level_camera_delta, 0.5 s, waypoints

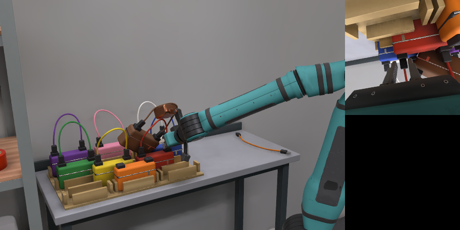R -27 522 1435, -39 55 74, -87 3 -49, 29. Base. Camera 645, -1 27 96, 100 3 0

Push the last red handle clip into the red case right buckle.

R502491485489494481500 B500500500
